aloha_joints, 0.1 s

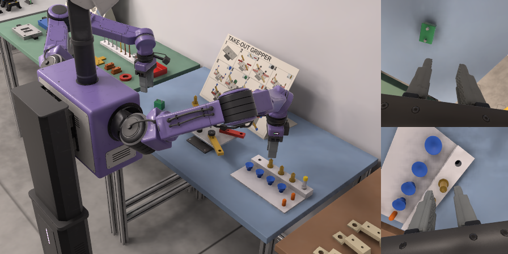R joints 133 48 27 92 -39 -76 88, 534 -362 942, 0 1 -100, 71 70 0, 31. L joints 126 59 53 118 76 92 -41, 444 241 971, 1 0 -100, -91 -42 0, 40. Torso joints 746. Base. Camera -562 -1171 1938, 55 62 -56, 75 -66 1
[2.200, 1.030, 0.920, 2.064, 1.324, 1.602, -0.713, 0.43, 2.318, 0.832, 0.479, 1.598, -0.675, -1.325, 1.538, 0.33, 0.746, 0.000, 0.000, 0.000]

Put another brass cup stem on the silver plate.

[2.201, 1.031, 0.919, 2.065, 1.323, 1.603, -0.713, 0.43, 2.305, 0.832, 0.471, 1.597, -0.692, -1.303, 1.530, 0.33, 0.746, 0.000, 0.000, 0.000]
